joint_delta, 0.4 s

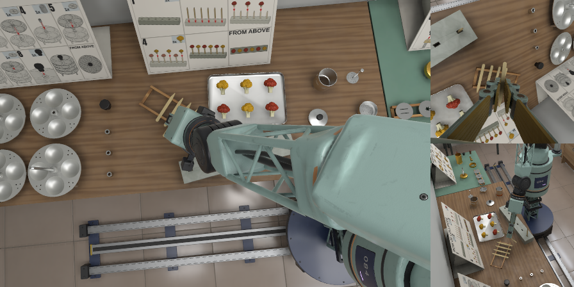R joints 35 36 120 47 -7 37, 674 -494 972, 33 -35 -88, 78 -42 46, 9. Torso joints 157. Base. Camera 578 -310 1807, -1 -13 -99, -99 10 0

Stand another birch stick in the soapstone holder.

R408500582606295380497 B500500500
